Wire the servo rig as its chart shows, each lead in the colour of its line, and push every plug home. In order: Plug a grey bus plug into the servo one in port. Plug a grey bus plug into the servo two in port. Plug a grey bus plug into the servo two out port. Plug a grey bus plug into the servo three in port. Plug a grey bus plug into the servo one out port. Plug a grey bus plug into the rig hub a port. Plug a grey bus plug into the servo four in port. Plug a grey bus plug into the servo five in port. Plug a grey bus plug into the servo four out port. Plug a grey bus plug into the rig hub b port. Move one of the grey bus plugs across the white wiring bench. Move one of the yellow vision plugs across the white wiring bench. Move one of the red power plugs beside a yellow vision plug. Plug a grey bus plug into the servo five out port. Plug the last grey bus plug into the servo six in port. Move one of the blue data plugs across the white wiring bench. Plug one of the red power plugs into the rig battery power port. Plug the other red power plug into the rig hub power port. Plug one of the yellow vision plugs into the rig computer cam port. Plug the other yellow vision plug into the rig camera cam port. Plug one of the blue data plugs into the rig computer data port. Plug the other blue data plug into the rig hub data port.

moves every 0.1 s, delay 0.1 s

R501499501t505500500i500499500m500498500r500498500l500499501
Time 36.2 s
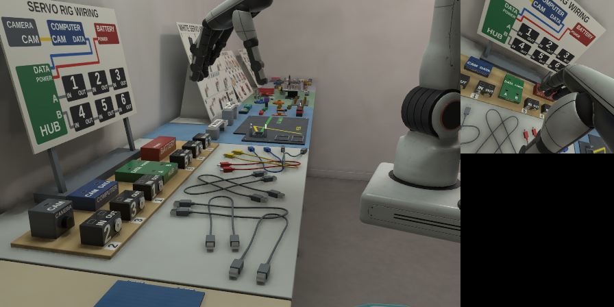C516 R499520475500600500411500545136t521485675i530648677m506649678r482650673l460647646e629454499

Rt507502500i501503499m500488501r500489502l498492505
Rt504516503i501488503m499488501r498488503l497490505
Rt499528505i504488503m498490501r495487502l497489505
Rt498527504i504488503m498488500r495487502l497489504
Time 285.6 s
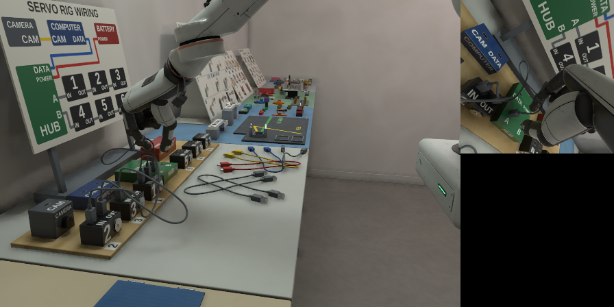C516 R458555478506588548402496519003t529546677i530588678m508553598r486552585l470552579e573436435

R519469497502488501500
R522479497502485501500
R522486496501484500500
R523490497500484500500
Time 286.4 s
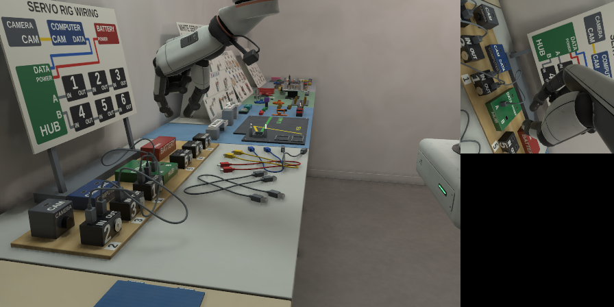C516 R473538475483586549403494476003t529546677i530588678m508553598r486552585l470552579e599422436

R523493496499486498500
R525493495499485497500
R524493496500485495500
R520494498500487496500
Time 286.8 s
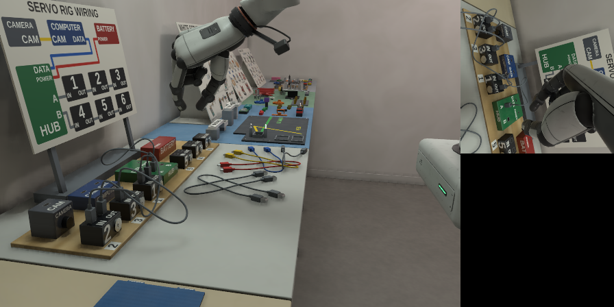C516 R482534473474586545410496456003t529546677i530588678m508553598r486552585l470552579e608420435

R515497499499490496500
R510498499499494497500
R505499500500498498500
hold
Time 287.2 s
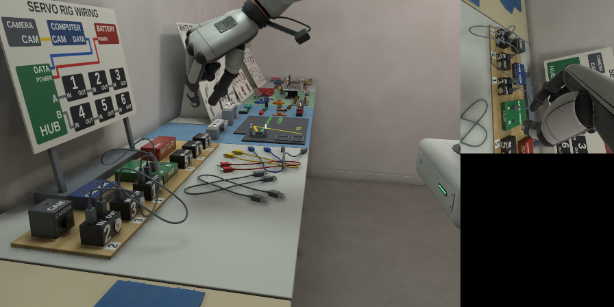C516 R487532473472587541417500445003t529546677i530588678m508553598r486552585l470552579e611419435

hold
hold
B500498500
B500492500
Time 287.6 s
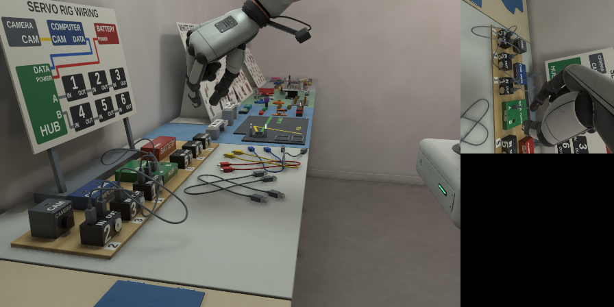C516 R487532473473587542417501445003t529546677i530588678m508553598r486552585l470552579e611419435

B500482500
B500471500
B500461500
B500452500
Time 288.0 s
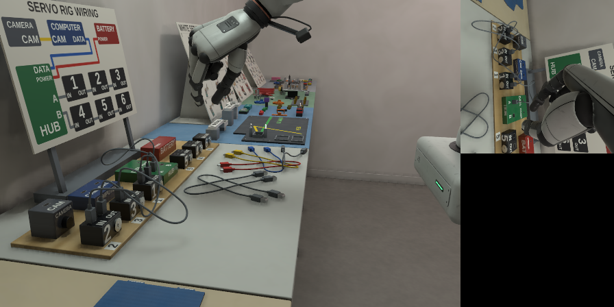C516 R489532482473587542417501445003t529546677i530588678m508553598r486552585l470552579e613419447

B499446500
B499440499
B500437499
B500435500
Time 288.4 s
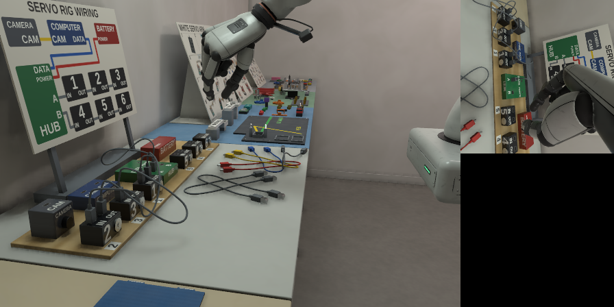C516 R494532506473587542417501445003t529546677i530588678m508553598r486552585l470552579e619419472

B500434500
B499435500
B499438500
B500444499
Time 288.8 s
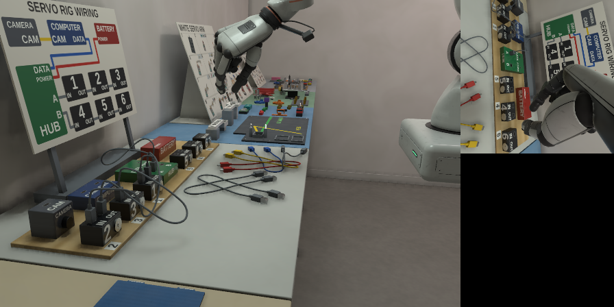C516 R500532534473587542417501445003t529546677i530588678m508553598r486552585l470552579e625419499

B500451499
B500460500
B500469500
B500480500
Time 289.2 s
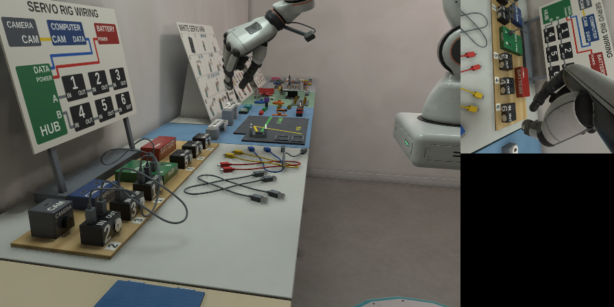C516 R504532554473587541417500445003t529546677i530588678m508553598r486552585l470552579e628419517

B500491500
hold
hold
hold
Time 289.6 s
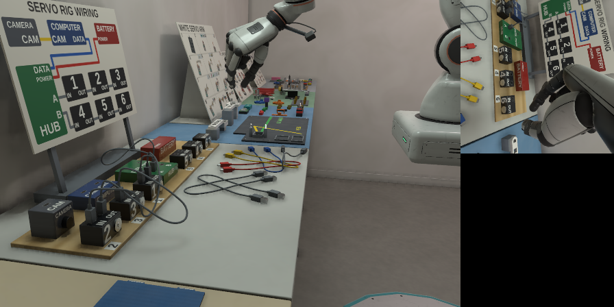C516 R505532558473587541417500445003t529546677i530588678m508553598r486552585l470552579e629419520

hold
R503502486497498502500
R506506471493496503500
R509508460491495505500
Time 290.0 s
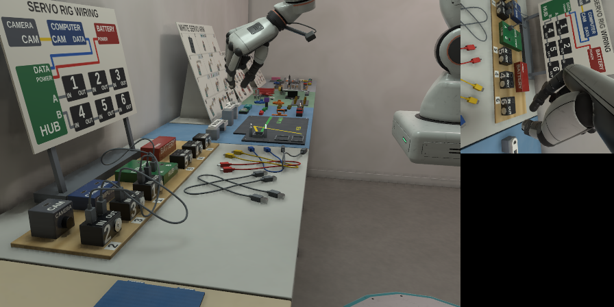C516 R506533553471588538418497443003t529546677i530588678m508553598r486552585l470552579e630419519

R509510454489494506500
R510511451489494507500
R510511450490495508500
R510511451492496508500
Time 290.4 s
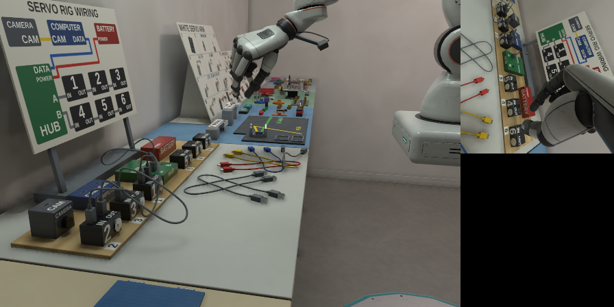C516 R509537532460589522423481439003t529546677i530588678m508553598r486552585l470552579e633418517

R508511455494496508500
R505509464496497506500
R502507471498498505500
R495507467498497506500
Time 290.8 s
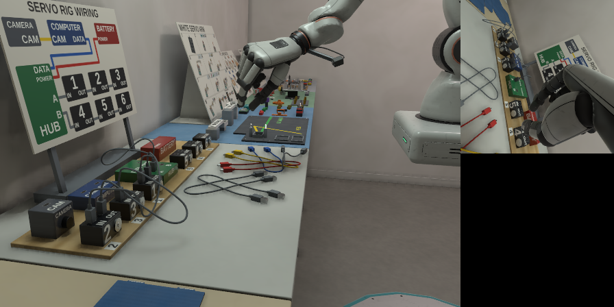C516 R511541514451586515428470437003t529546677i530588678m508553598r486552585l470552579e633418515

R489509461499496506500
R486510455501496507500
R489509451503496508500
R494509448505496508500
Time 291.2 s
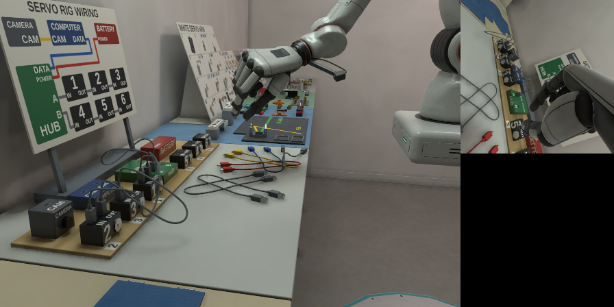C516 R506545496443581513434464434003t529546677i530588678m508553598r486552585l470552579e623420512

R499509447506496508500
R505510447508497507500
R511510446510497507500
R518510448511496506500
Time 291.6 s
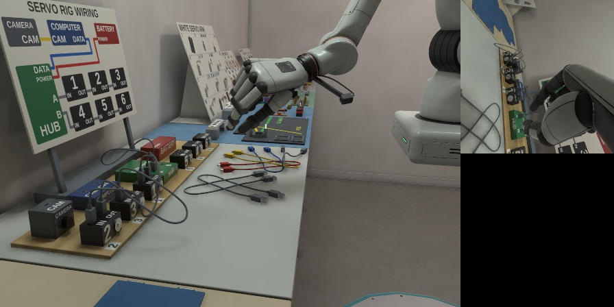C516 R506549473434573519441465427003t529546677i530588678m508553598r486552585l470552579e617423503

R524510451513497505500
R527511461513498504500
R526512472513498503500
R521515484512499501500
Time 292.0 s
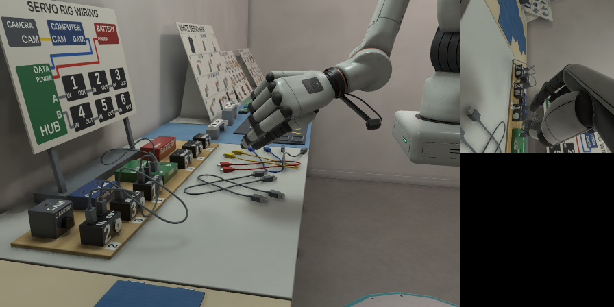C516 R516553455428563530445476420003t529546677i530588678m508553598r486552585l470552579e616425491

R515519491511501500500
R507524495512504499500
R502527497513505499500
R500523498511504499500
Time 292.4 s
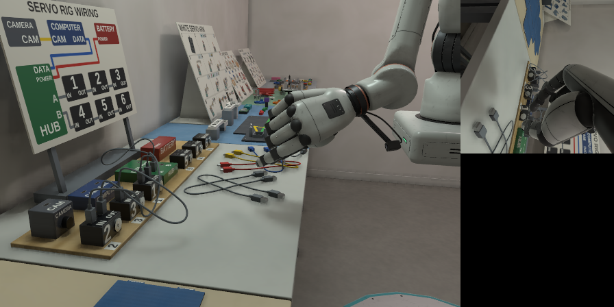C516 R521562451430556544442492419003t529546677i530588678m508553598r486552585l470552579e612431479

R501516499508503499500
R501507499
hold
R501500501
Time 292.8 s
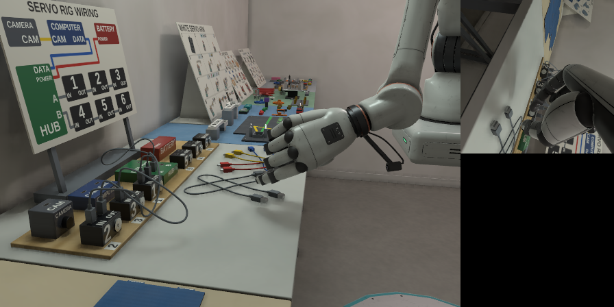C516 R521568451432551552439500421003t529546677i530588678m508553598r486552585l470552579e610435474

R501500501500500500500
hold
hold
hold
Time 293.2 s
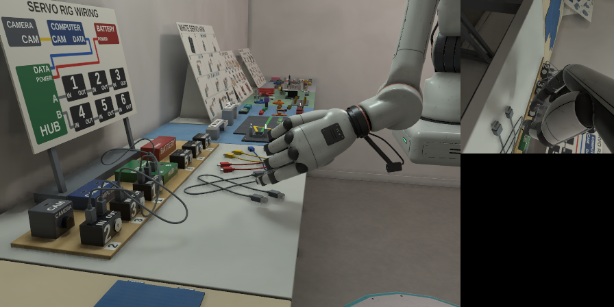C516 R522568451432551552439500421003t529546677i530588678m508553598r486552585l470552579e609435474

hold
R500498501
R499498502
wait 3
R498508503500499500500
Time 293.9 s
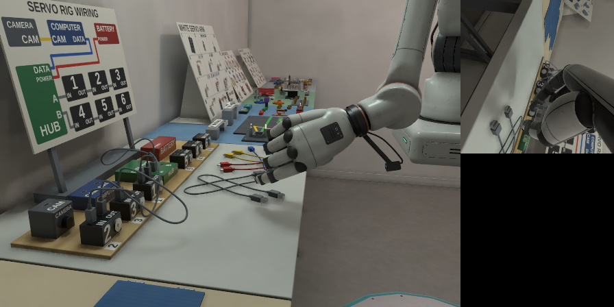C516 R521568451432551552439500420003t529546677i530588678m508553598r486552585l470552579e609435474

R495516506500497500500
R494520507500497500500
R495520507499497500500
R498518504
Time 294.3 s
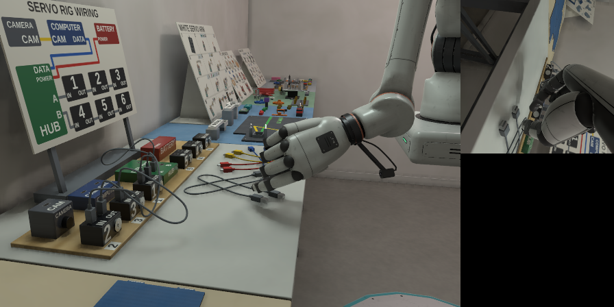C516 R519575453430551550442501419003t529546677i530588678m508553598r486552585l470552579e603440472

R500513502
R500506501
R500501501
hold
